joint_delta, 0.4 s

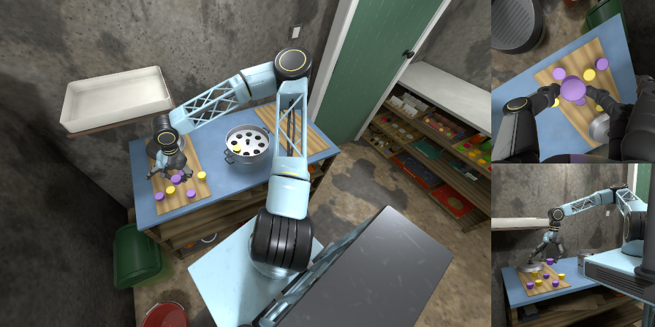R joints 51 67 83 128 -76 63 29, 567 117 197, 5 14 -99, 71 69 13, 42, tips 0 -34 176, 30 115 165, 0 31 178, -30 114 166. Torso joints 552. Camera -1 158 925, 48 -37 -80, -61 -79 0

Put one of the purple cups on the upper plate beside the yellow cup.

R633512530510537534310485t500503499i500496503m500496499r500502498
